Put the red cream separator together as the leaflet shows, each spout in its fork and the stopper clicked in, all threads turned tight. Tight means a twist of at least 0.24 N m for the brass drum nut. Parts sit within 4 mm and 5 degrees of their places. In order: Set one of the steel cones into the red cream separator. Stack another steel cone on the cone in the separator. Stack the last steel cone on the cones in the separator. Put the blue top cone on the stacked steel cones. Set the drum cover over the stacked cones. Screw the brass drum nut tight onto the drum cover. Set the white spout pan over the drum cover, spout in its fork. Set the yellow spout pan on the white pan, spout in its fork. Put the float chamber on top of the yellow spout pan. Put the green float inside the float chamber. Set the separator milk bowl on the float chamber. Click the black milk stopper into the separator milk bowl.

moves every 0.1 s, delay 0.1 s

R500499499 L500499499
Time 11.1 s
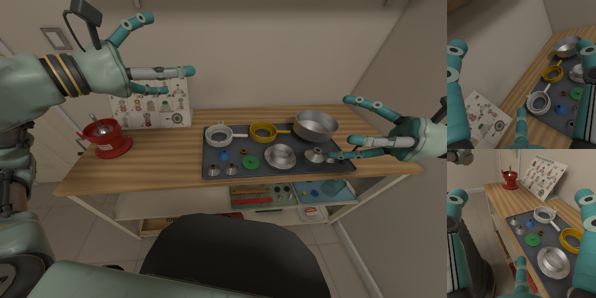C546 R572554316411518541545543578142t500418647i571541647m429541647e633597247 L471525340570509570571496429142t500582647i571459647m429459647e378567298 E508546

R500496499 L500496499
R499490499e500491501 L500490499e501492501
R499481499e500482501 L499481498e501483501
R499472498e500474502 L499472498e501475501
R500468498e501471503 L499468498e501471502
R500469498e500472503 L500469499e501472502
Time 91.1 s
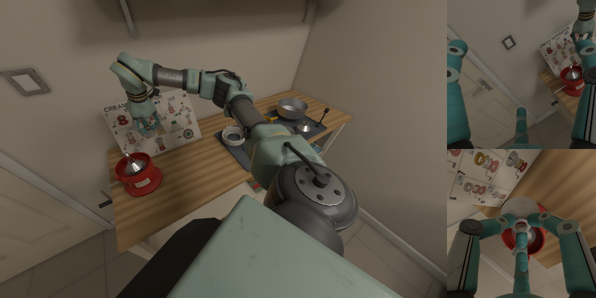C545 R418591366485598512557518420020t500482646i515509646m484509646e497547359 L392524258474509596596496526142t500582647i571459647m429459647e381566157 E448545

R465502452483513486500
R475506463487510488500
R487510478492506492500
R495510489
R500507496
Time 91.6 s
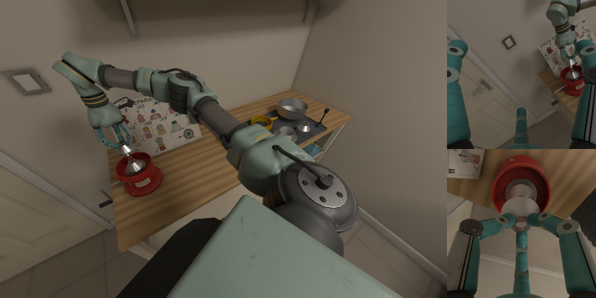C545 R408593351502600494546494411020t500481646i516509646m484510646e477545347 L392524258474509596596496526142t500582647i571459647m429459647e382566158 E448545

hold
R502500500500500500500
hold
hold
R502500500
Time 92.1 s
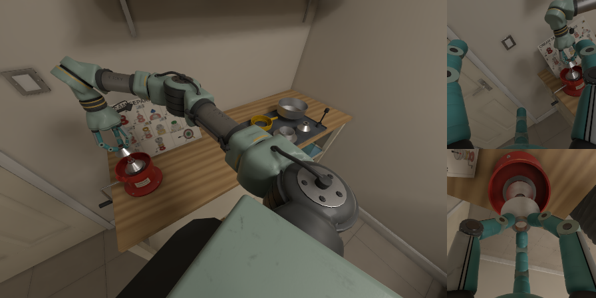C545 R408595351502600494546494411020t500481646i516509646m484510646e476545347 L392524258474509596596496526142t500582647i571459647m429459647e382566158 E448545

R502502500
R503506500
R503510500
R503516500
R502520500
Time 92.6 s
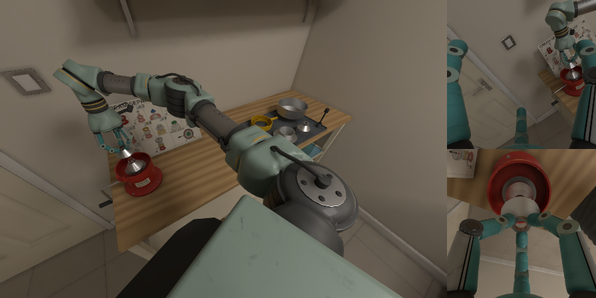C545 R408598351502600494546493411020t500481646i516509646m484510646e477548347 L392524258474509596596496526142t500582647i571459647m429459647e382566158 E448545

R502524500i489495495m510494495
R502525500
R502525500
R502523499
R502518500
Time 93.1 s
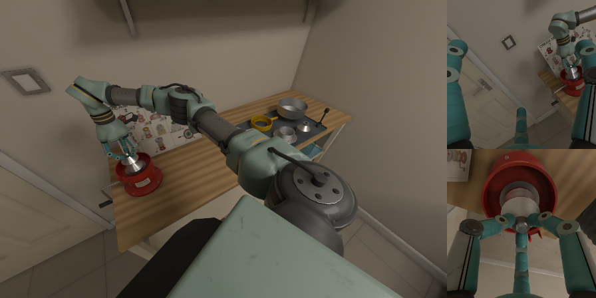C545 R408610351502600494546493411020t500482646i515509646m484509646e477555348 L392524258474509596596496526142t500582647i571459647m429459647e382566158 E448545

R502512500
R502507500
R502504500
R502502500
hold
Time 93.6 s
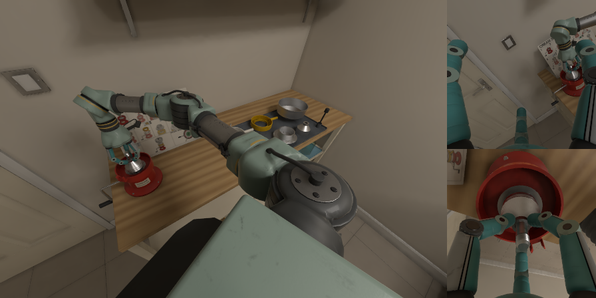C545 R408613351502600494546494411020t500482646i515509646m484509646e477557348 L392524258474509596596496526142t500582647i571459647m429459647e382566158 E448545

Rt500509496i489493494m511494495
Rt500510495i487492493m513493494
Rt500511494i486491492m515492492
Rt500509496i489493494m512494494
Rt500503499i496498498m504498498
Rt500499500i501500500m499500500
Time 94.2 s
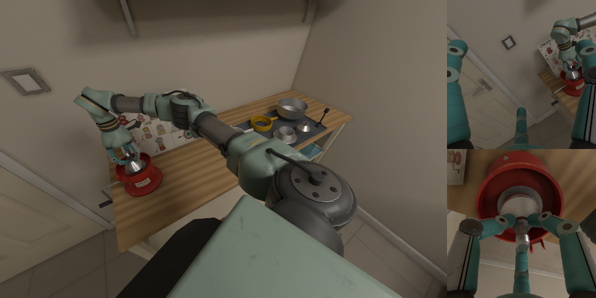C545 R408613351502600494546494411020t500482646i515509646m484509646e477557348 L392524258474509596596496526142t500582647i571459647m429459647e382566158 E448545

Rt500498500i502501500m498501500
R502499499t500496500i503502500m497501500
Rt500495500i503502500m497502500
Rt500493500i506503500m495503500
hold
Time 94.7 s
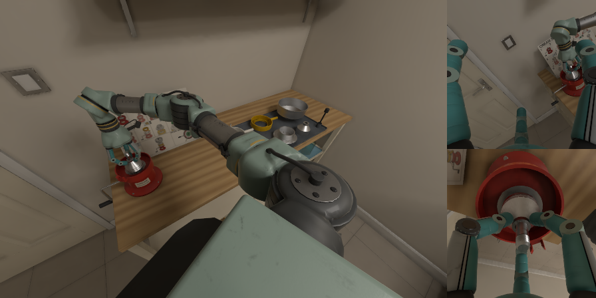C545 R408614350502600494546494411029t500477646i519511646m480511646e477558348 L392524258474509596596496526142t500582647i571459647m429459647e382566158 E448545

Rt500498500
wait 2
Rt500500501
R502497500
R502493500
R502486500
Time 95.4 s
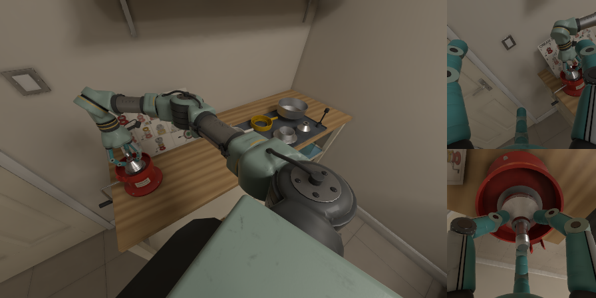C545 R408613351502600494546494411037t500473647i523513646m477513646e477557348 L392524258474509596596496526142t500582647i571459647m429459647e382566158 E448545

R502476500
R502466500
R503457501501501501500
R507455504501502502500
R515463511504504505500e518486512
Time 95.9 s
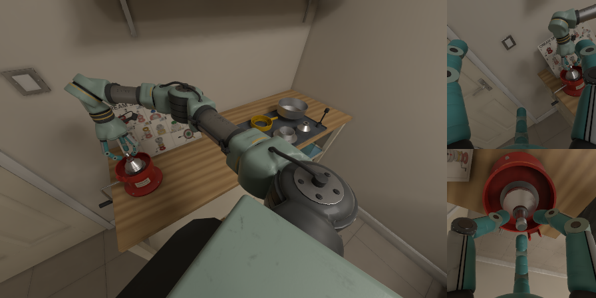C545 R408601351501600495545495411037t500473647i523513646m477513646e478548348 L392524258474509596596496526142t500582647i571459647m429459647e382566158 E448545

R524476520506506509500
R536494531510509513500
R547508539513511515500
R555518544515513516500
R559521545515514516500
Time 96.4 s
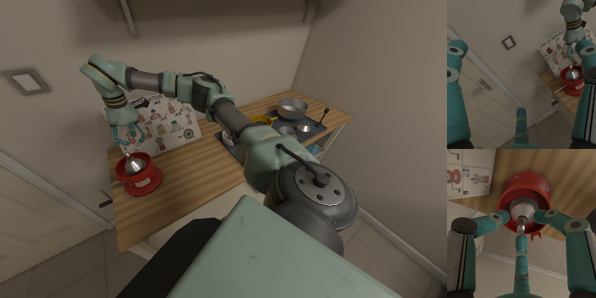C545 R421595363486599509534513407037t500473647i523513646m477513646e502553361 L392524258474509596597496526142t500582647i571459647m429459647e382566158 E448545

R561521544515515515500
R563519543514516513500
R565516541513516510500
R566514540511516508500
R567511539509516505500
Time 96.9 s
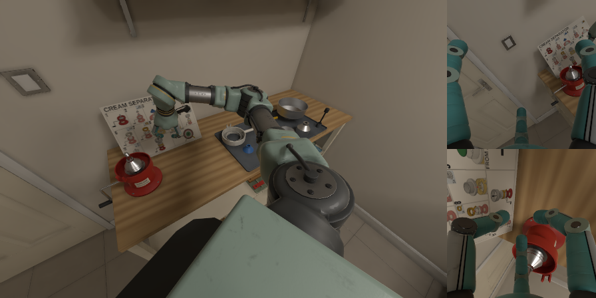C545 R447604383472589535507538408037t500473647i523513646m477513646e536563366 L392524258474509596596496526142t500582647i571459647m429459647e381566157 E448545

R569509537506516503500
R570508534503516501500
R571508531499516499500
R572509527496516498500
R573511523492516497500
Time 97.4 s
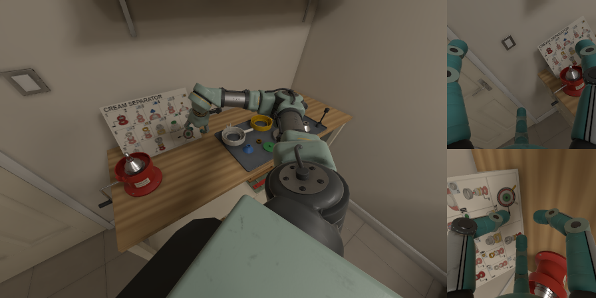C545 R478609399479586546484543411037t500473647i523513646m477513646e562561361 L392524258474509596596497526142t500582647i571459647m429459647e381566158 E448545

R574515518489516496500
R574519513486516496500
R574522508484516496500
R573525503481515496500
R571529498479514497500
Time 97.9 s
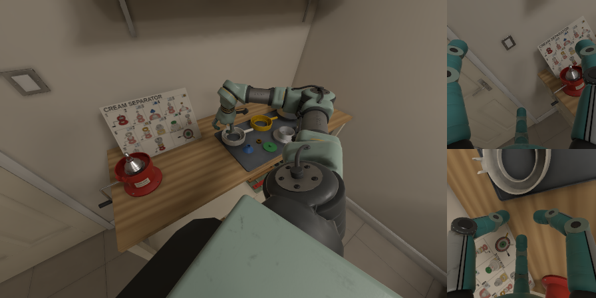C545 R510617405494595532464528411037t500473647i523513646m477513646e578556354 L392524258474509596596497526142t500582647i571459647m429459647e381566158 E448545

R567531495478514498500
R557531493481512499500
R545528493484510499500
R529522494489506499500
R517516496493504500500
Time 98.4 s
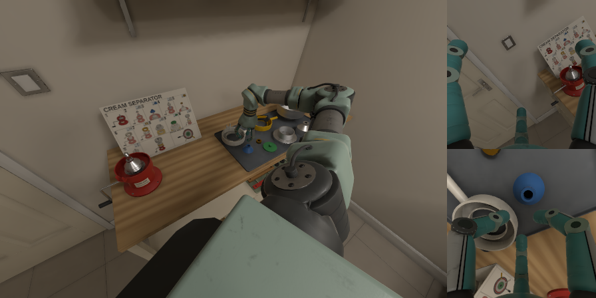C545 R536631403499600504448503415037t500473647i523513646m477513646e583554351 L392524258474509596596497526142t500582647i571459647m429459647e381566158 E448545

R507509497
hold
hold
hold
hold
hold
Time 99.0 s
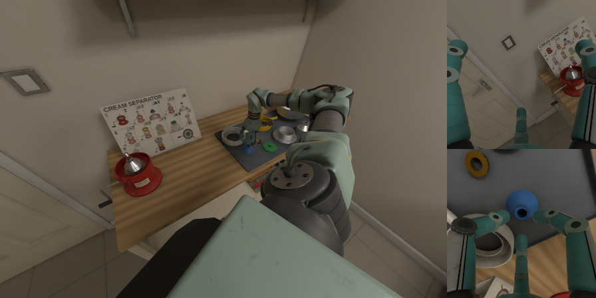C545 R538634402499600500446499416037t500473647i523513646m477513646e583554351 L392524258474509596596497526142t500582647i571459647m429459647e381566158 E448545

hold
R500498498
hold
R500498498
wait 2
R500502499
R500506499500500499500
R500512498
R500516498
R501518498
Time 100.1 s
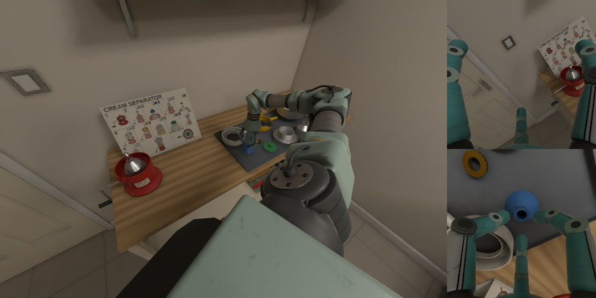C545 R538638402500600500446500416037t500473647i523513646m477513646e582556352 L392524258474509596596497526142t500582647i571459647m429459647e381566158 E448545

R501517499501500500500
R501512498
R500507498
hold
R500500499
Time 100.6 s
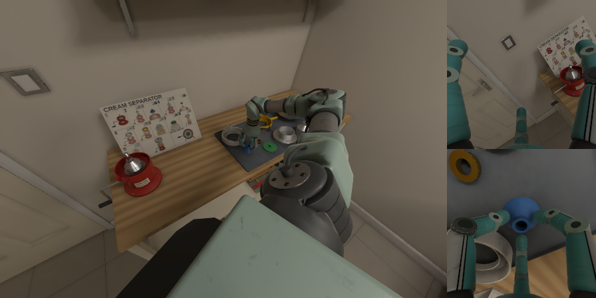C545 R539644401500600500446500416037t500473647i523513646m477513646e581557352 L392524258474509596596497526142t500582647i571459647m429459647e381566158 E448545

hold
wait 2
Rt500505500i496498500m504498500
hold
Rt500506500m504498500
Rt500505500i496498500m504498500
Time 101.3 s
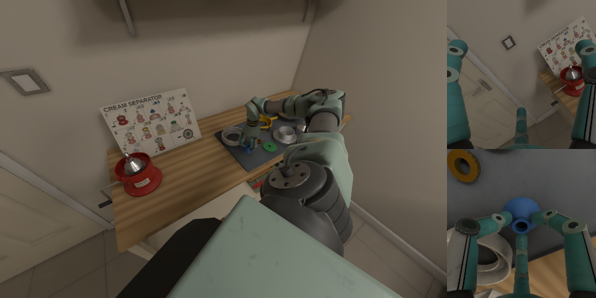C545 R539644402500600500446500416029t500478647i520512646m480512646e581557352 L392524258474509596596497526142t500582647i571459647m429459647e381566158 E448545

Rt500505500m504498500
Rt500505500i496498500m504497500
Rt500501500i496498500m500499500
Rt500503498i497498498m503497498
Rt500508496i491495495m510494495
Rt500511495i490494494m513493494
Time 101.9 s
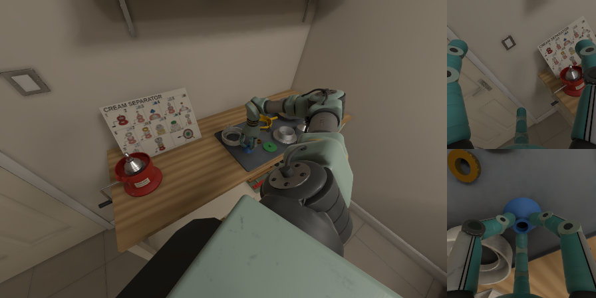C545 R539644402500600500446500416022t500482647i517510646m483510647e581557352 L392524258474509596596497526142t500582647i571459647m429459647e381566158 E448545

R500496498t500510496
R500491498
R498482499501500500500m511493494
R493472501503498500500i489494495
R484463502506496500500
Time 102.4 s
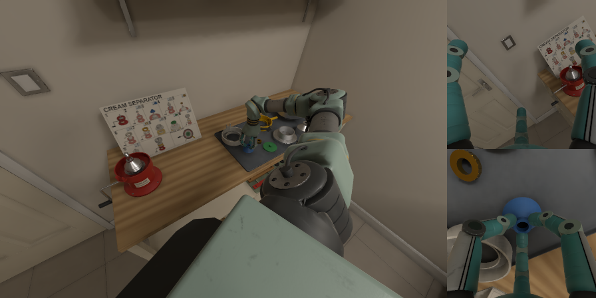C545 R538641401500600501446501416020t500483646i517510646m484510646e582556352 L392524258474509596596497526142t500582647i571459647m429459647e381566158 E448545

R472458504511494500500
R459457505515491500500
R446459505519488501500
R437462503520486502500
R432465501520485503500
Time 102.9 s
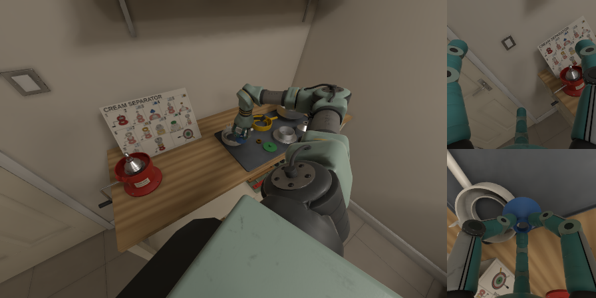C545 R522624405499598520457518411020t500483646i517510646m484510646e579556354 L392524258474509596596497526142t500582647i571459647m429459647e381566158 E448545

R430469497519485503500
R429472492517485504500e467510516
R429476487515485504500
R429479482512484504500
R429484477509484503500
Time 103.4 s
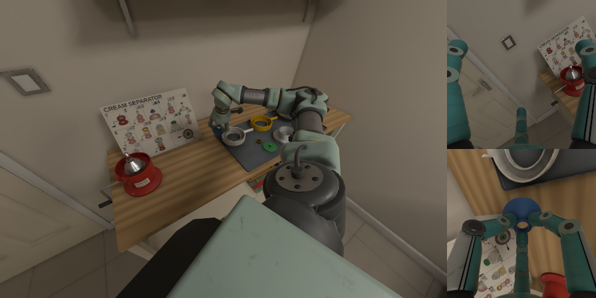C545 R488611402485588544478541411020t500483646i517510646m484510646e565560360 L392524258474509596596496526142t500582647i571459647m429459647e381566158 E448545

R430486473506484503500
R431489468502484502500
R433489465499483500500t500508496i488495495m510492494
R434488463496483498500
R436485461494484495500
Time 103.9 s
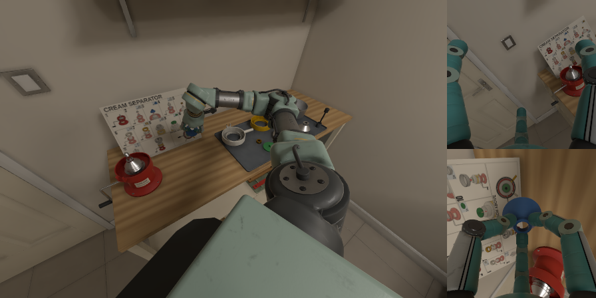C545 R460607391474587543498544410020t500483646i517510646m484510646e543564365 L392524258474509596596496526142t500582647i571459647m429459647e381566158 E448545

R437481459492484493500
R438478458490485492500
R440475457489485490500
R442472456488485488500
R444469455488485486500
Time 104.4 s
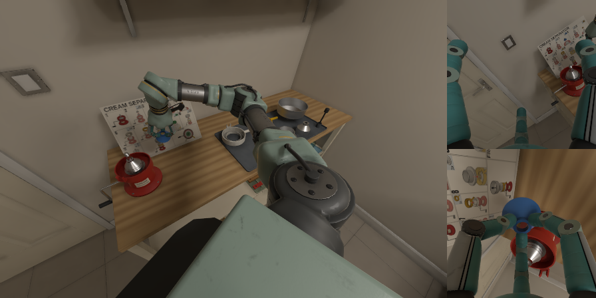C545 R433599373476594524524529407020t500483646i516510646m483510646e512557364 L392524258474509596596496526142t500582647i571459647m429459647e381566157 E448545

R447468455488486485500
R452473457489488485500
R460483463490490487500
R471496472492492490500
R483509482495495493500
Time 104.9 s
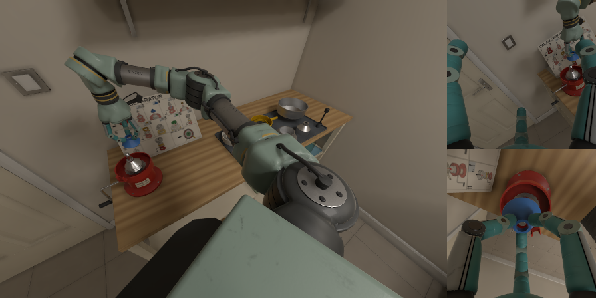C545 R411589354495600504545505411020t500483646i516510646m483510646e482543351 L392524258474509596596496526142t500582647i571459647m429459647e382566158 E448545

R492515490498497496500
R498517496i489494495m512493494
R501512499
R502506500
hold
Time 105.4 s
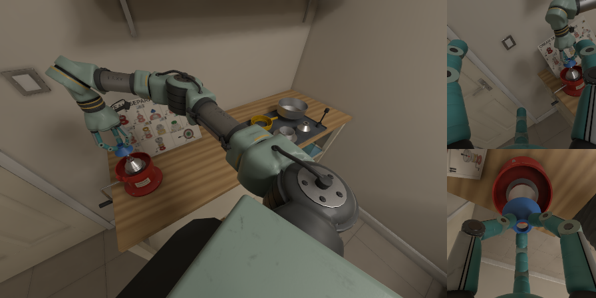C545 R408594351500600501548500413020t500483646i516510646m484510646e478545348 L392524258474509596596496526142t500582647i571459647m429459647e382566158 E448545

hold
hold
R502499500499500500500
hold
R502500501498500500500
R502502501497500499500
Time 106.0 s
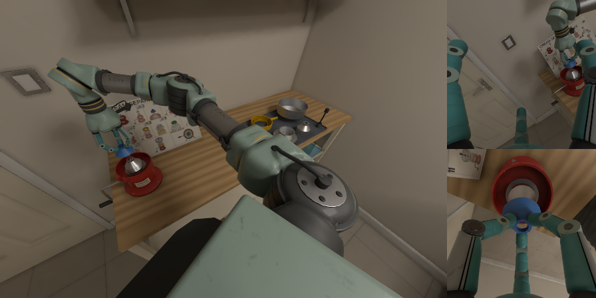C545 R408595351500600500548500412020t500483646i516510646m484510646e478546348 L392524258474509596596496526142t500582647i571459647m429459647e382566158 E448545

R502506501496500498500
R502510501496500498500
R502515501497500498500
R501518501498500499500
R501521500
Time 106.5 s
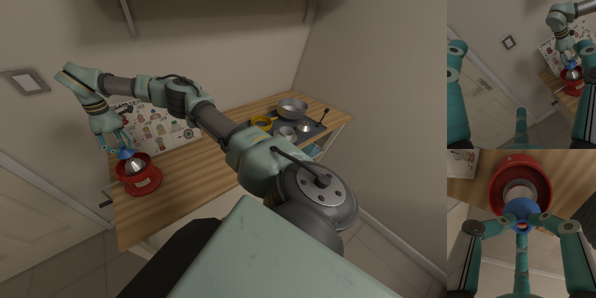C545 R408599351503600495548494413020t500483646i516510646m484510646e476549347 L392524258474509596596496526142t500582647i571459647m429459647e382566158 E448545

R502522499
R502521499
R502519500
R502515500
R502511500
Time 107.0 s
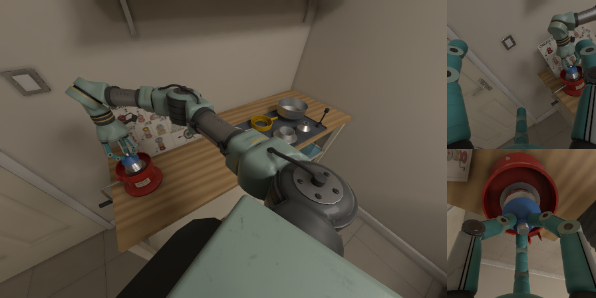C545 R408609351503600494548493413020t500483646i516510646m484510646e476554347 L392524258474509596596496526142t500582647i571459647m429459647e382566158 E448545

R502507500
R502503500
R502501500
Ri487493493m514492493
R502501500t500510496i486492492m515491492
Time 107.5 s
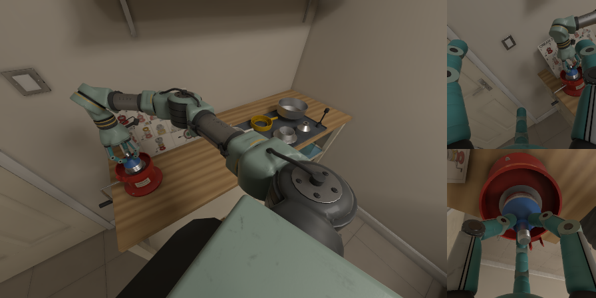C545 R408611351503600494548494413020t500483646i516510646m484510646e476556347 L392524258474509596596496526142t500582647i571459647m429459647e382566158 E448545

Rt500511495i484491491m517490491
hold
Rt500508496i488494493m513493493
Rt500503499i496498498m504497498
R502500500t500499500i501500500m499500500
Rt500498500i502501500m498501500
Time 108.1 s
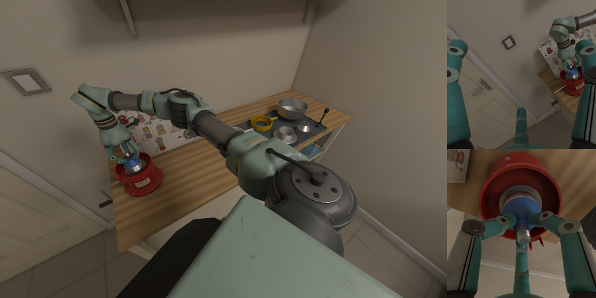C545 R408611351503600494548494413021t500483646i517510646m483510646e476556347 L392524258474509596596496526142t500582647i571459647m429459647e382566158 E448545

Rt500497500i503502500m497502500
Rt500496500i504502500m496502500
Rt500487500i509505500m491505500
Rt500488500i507504500m493504500
Rt500493500m495502500
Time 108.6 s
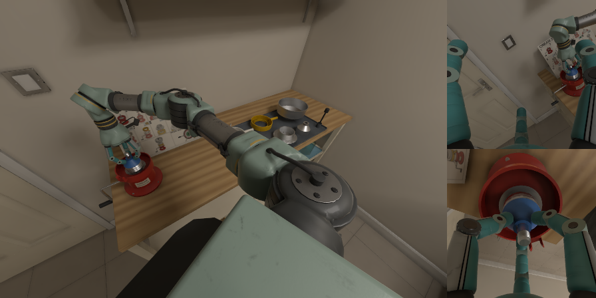C545 R408612351503600494548493413038t500473646i524514646m477514646e476556347 L392524258474509596596496526142t500582647i571459647m429459647e382566158 E448545

hold
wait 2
R501497500
R501493500
R502486500
R503476500
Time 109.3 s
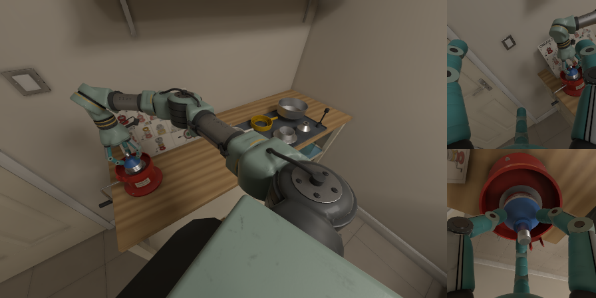C545 R408610351503600494548493413045t500469646i527515646m473515646e476555347 L392524258474509596596496526142t500582647i571459647m429459647e382566158 E448545

R504468503501501501500
R509465510503502505500
R516468520506505508500
R528479534510508513500e546505530
R537490545514511517500
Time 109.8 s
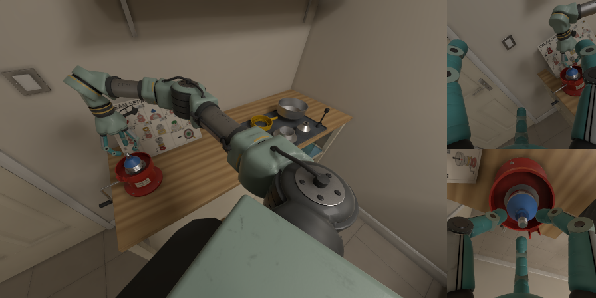C545 R411598356497600499545501411045t500469646i527515646m473515646e485549353 L392524258474509596596496526142t500582647i571459647m429459647e382566158 E448545

R545501553516514520500
R550505556517515520500
R555506556517516518500
R558506554516516515500
R560505552514516512500
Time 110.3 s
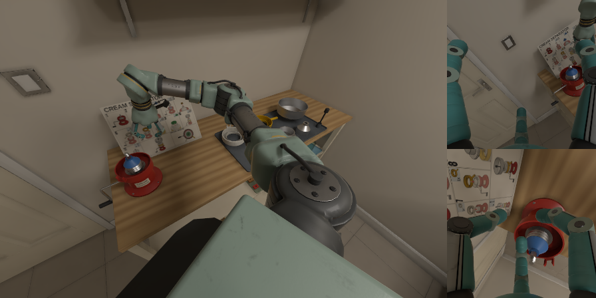C545 R432599382471591530518535408045t500469646i527515646m473515646e518559365 L392524258474509596597496526142t500582647i571459647m429459647e381566157 E448545

R560505548512515509500
R557503543509514506500
R551502536507512504500
R540501526504509503500
R528500517503507501500
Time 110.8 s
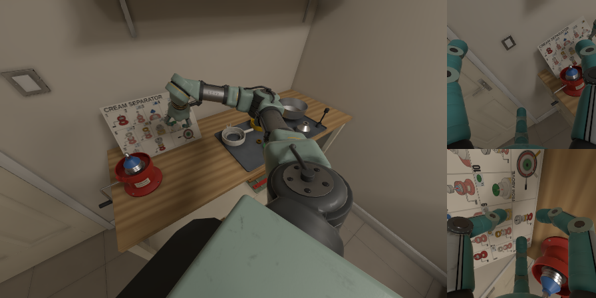C545 R454601400470583547497548412045t500469646i527515646m473515646e542563365 L392524258474509596596497526142t500582647i571459647m429459647e381567157 E448545

R515499508
hold
R502499500
hold
hold
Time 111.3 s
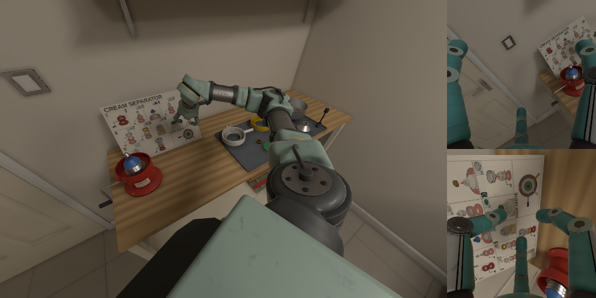C545 R460601403472582549493549413045t500469646i527515646m473515646e545563365 L392524258474509596596496526142t500582647i571459647m429459647e381567157 E448545

hold
hold
B499498500
B494493500
B488486500
R504498500500500501500 B482478500
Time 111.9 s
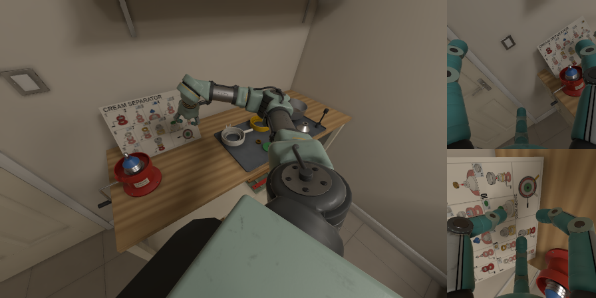C545 R460601403473582549493550413045t500469646i527515646m473515646e547562365 L392525258475509596596496526142t500582647i571459647m429459647e383566158 E448545

B476471500
B470464500
B466459500
B463454500
B460451499
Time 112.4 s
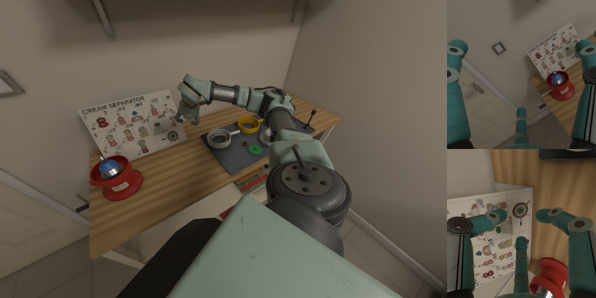C545 R460601403472582549493550413045t500469646i527515646m473515646e546563365 L392524258474509596597496526142t500582647i571459647m429459647e382566158 E448545

B457448499
B456447500
B456446500
B456447500
R500499499 B458449500
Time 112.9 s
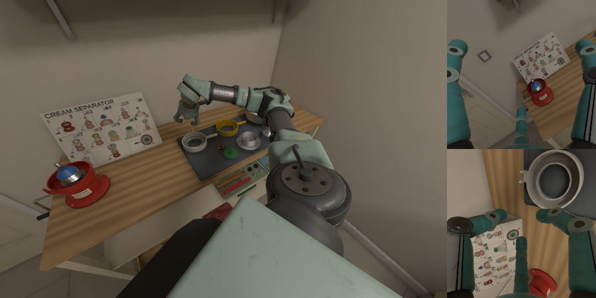C545 R459601403472582549493549413045t500469646i527515646m473515646e545563365 L392524258474509596596497526142t500582647i571459647m429459647e381567157 E448545

B461453500
B464457499
B468462499
B473467500
B479474500
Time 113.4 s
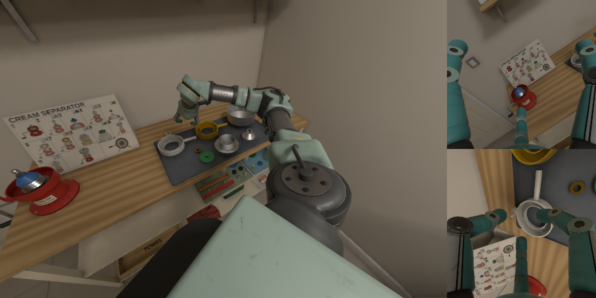C545 R459601403472582549493549413045t500469646i527515646m473515646e542563365 L391524258474509596596497526142t500582647i571459647m429459647e378567157 E448545

B485481500
B491489500
hold
hold
hold
